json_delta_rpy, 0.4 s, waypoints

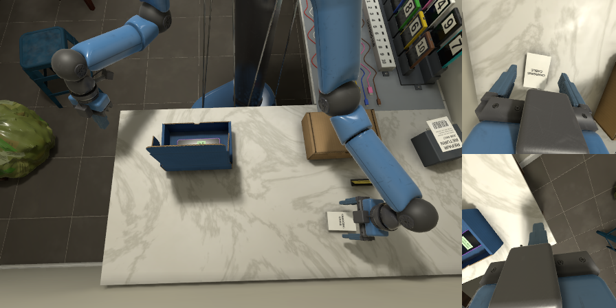R 531 -206 126, 25 7 -97, 25 -97 0, 0. L 403 598 65, 13 -25 -96, -88 -47 0, 88. Base. Camera 617 321 857, -26 -16 -95, -50 87 -1

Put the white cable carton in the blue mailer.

{"right": {"position": {"x": 0.0, "y": 0.1, "z": 0.1}}, "left": {"position": {"x": 1.2, "y": -0.8, "z": -45.3}, "rotation": {"roll": 0.0, "pitch": 0.0, "yaw": 0.5}}, "base": {"forward": 0.0, "left": 0.1, "turn_left": 0.0}}
